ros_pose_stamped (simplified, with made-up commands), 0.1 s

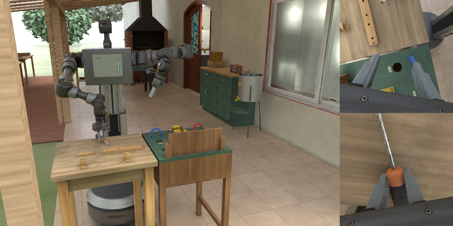R 399 -54 29, -6 -2 -100, 52 -85 -1, 26. L 468 300 349, -11 -42 -90, -96 26 -1, 56. Base. Camera 2307 184 747, -95 12 -28, 13 99 -1
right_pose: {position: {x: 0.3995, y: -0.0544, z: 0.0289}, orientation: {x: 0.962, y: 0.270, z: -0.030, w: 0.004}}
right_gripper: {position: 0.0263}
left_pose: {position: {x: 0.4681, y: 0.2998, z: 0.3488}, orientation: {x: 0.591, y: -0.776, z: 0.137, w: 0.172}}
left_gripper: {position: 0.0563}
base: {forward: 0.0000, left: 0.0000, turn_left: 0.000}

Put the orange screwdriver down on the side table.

right_pose: {position: {x: 0.3988, y: -0.0552, z: 0.0278}, orientation: {x: 0.966, y: 0.256, z: -0.028, w: 0.008}}
right_gripper: {position: 0.0000}
left_pose: {position: {x: 0.4679, y: 0.2999, z: 0.3488}, orientation: {x: 0.591, y: -0.776, z: 0.137, w: 0.172}}
base: {forward: -0.0001, left: 0.0000, turn_left: 0.000}
